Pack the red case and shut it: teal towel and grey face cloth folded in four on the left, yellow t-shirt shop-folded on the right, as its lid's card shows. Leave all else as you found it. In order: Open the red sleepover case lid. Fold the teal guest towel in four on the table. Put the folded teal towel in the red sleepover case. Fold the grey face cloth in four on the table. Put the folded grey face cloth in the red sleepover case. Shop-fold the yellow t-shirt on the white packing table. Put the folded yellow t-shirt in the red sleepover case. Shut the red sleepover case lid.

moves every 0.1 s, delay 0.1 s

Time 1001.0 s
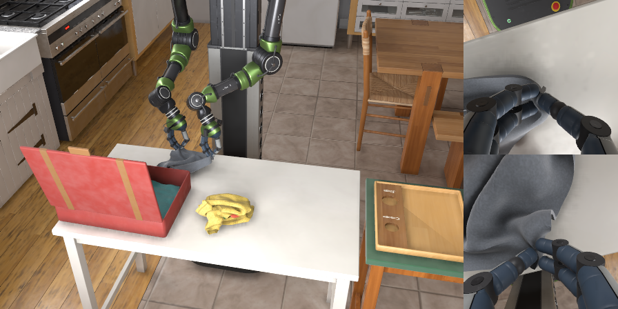C534 R438792702499600495408501539000t500487645i512503646m488504646e445704787 L475792687499600495584498445000t500505645i512490646m488490647e534707732

R506467496494499502500 L512467502495496501500
R508467496493499502500 L514467502494496502500
R509468495493499502500 L515468502493496502500
R510469495493498502500 L516469502493495502500
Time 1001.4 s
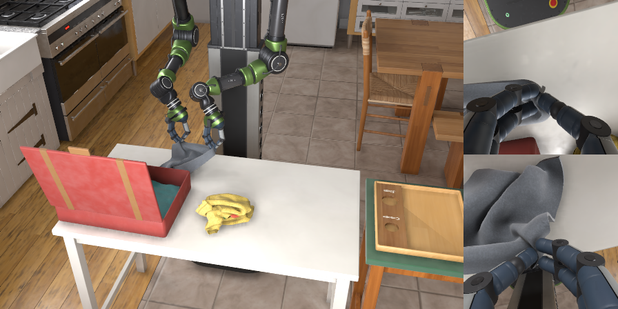C534 R440782700497599489407501538000t500488645i512503646m488504646e446702793 L479782687498599489586496449000t500505645i512490646m488490647e541708735

R510471495493498501500 L516471503493495502500
R510476496494498501500 L514476502494495502500
R508481497495499501500 L511482502495496502500
L507489501
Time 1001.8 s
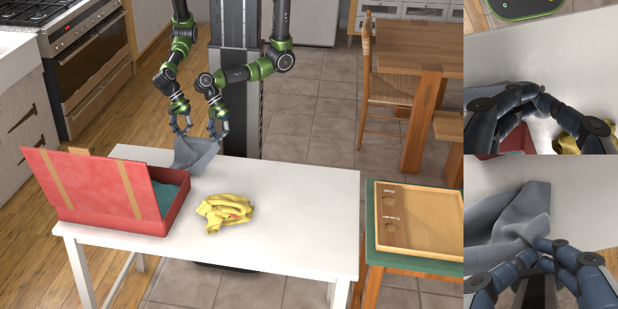C534 R443773699495598482407502536000t500487645i512503646m488504646e445700797 L483773687496598482588495454000t500505645i512490646m488490647e548708738

R503494499 L504494501498499500500
hold
hold
L501500500
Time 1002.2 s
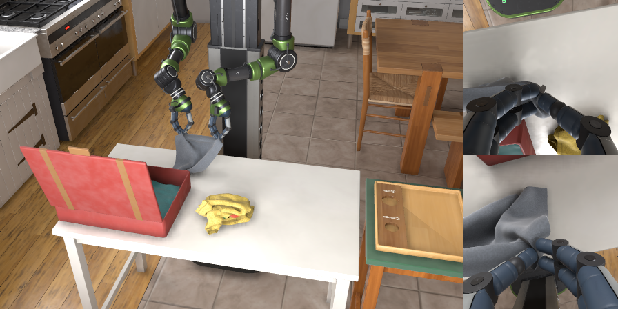C534 R444771698495598480407502536000t500487645i512503646m488504646e444700799 L484771688496598480589495455000t500504645i512490646m488491647e550708739

hold
hold
R500500501
hold
hold
L501500500
hold
hold
L501500501
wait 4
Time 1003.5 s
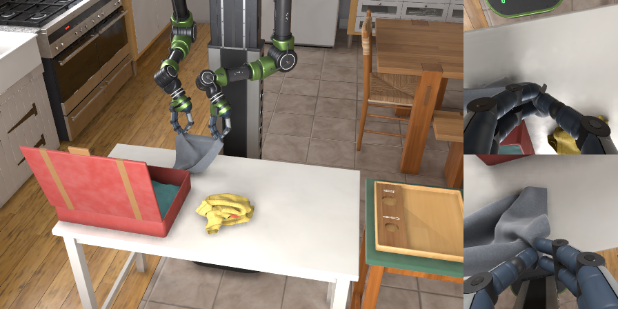C534 R444771698495598480407503536000t500488645i512503646m488504646e444700799 L485771687496598480589494455000t500504645i512490646m488491647e550708739

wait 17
R502496500498500500500 L502496500499500500500
R504491500497500500500 L505492500497500501500
R508484499496500501500 L508485499496500501500
R512478498494500501500 L511479499494500502500
R515474497493500502500 L515474499493500502500
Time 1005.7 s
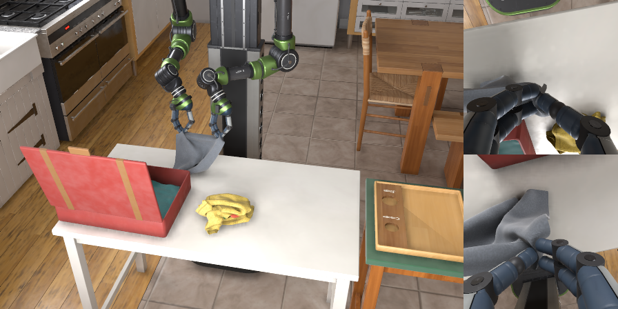C534 R445768698495597477407503536000t500488645i512503646m488504646e443699800 L486769687495597478589494455000t500504645i512490646m488491647e552707739

R518471497492500502500 L518471498492500502500
R521470496492500502500 L520469498492499502500
R523470496491500501500 L522470497491499502500
R525471496492500501500 L524471497492499502500
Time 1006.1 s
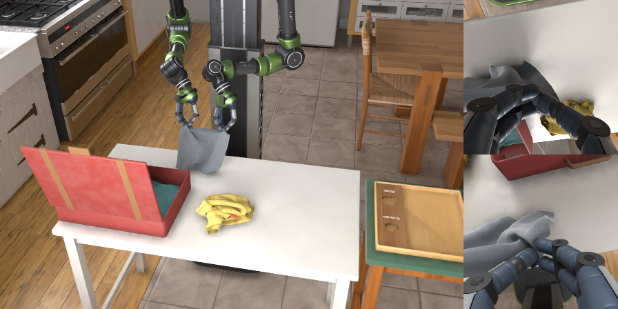C534 R451759696492595469407504535000t500488645i512503646m488504646e436697805 L492759686493595469589492456000t500504645i512490646m488491647e560706742

R526472495492499501500 L525472496492500502500
R527473495493499502500 L527473496493499502500
R529475495493500502500 L528475496493499502500
R530476494493500501500 L530477495493498502500
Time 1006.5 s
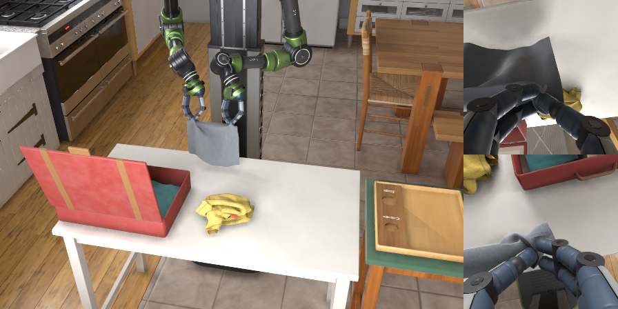C534 R458751695491592462406505534000t500488645i512503646m488504646e429696806 L498751685491592462590491457000t500504645i512490646m488491647e566705745

R531477494494500501500 L531478495494498502500
R530480494494500501500 L531480495495498502500
R529483495 L529483496496498501500
R525486496496500500500 L524487497496499501500
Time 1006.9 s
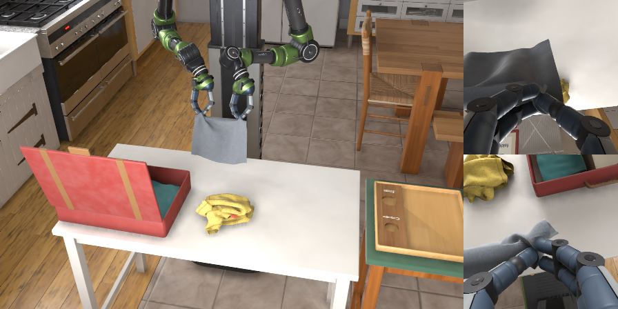C534 R468744692489589456406506534000t500488645i512503646m488504646e418697800 L509744683490590457591491459000t500504645i512490646m488491647e576701751

R519490497 L518490497497499501500
R512494499 L512494498
R506497499499500500500
hold
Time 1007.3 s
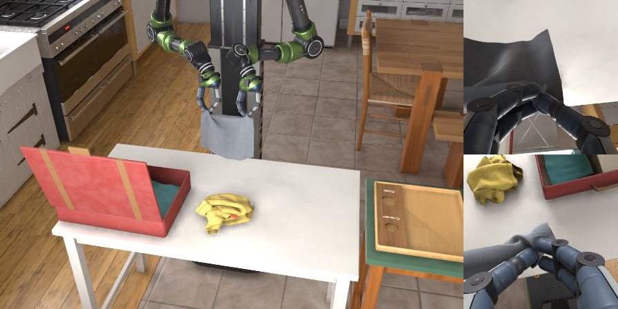C534 R472742692490588454406507534000t500488645i512503646m488504646e416698796 L513742682489588455591491460000t500504645i512490646m488491647e579700754

hold
hold
hold
hold
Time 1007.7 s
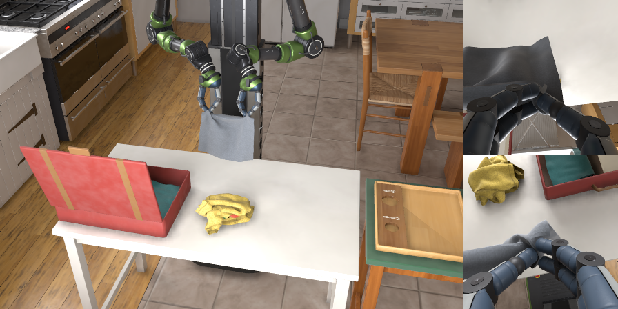C534 R473742691489588454406507534000t500488645i512503646m488504646e416699795 L513742682489588454591491460000t500504645i512490646m488491647e580699755

hold
hold
R499500501
hold
